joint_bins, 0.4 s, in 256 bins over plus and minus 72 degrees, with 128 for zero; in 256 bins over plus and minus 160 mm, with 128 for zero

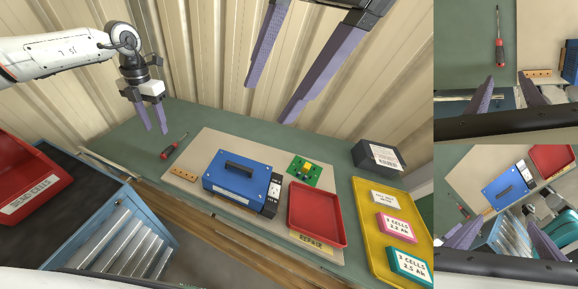R joints 145 22 -112 87 -34 86 -62, 394 -43 380, -1 21 -98, -87 -48 -10, 99. L joints 107 45 -100 84 -78 94 27, 518 278 177, -1 0 -100, -20 -98 0, 55. Torso joints 376. Base. Head 8 45. Camera 151 11 497, 70 10 -71, 14 -99 0

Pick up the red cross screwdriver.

133 134 116 130 139 117 179 167 114 121 126 111 122 116 110 110 128 128 128 128 128 128
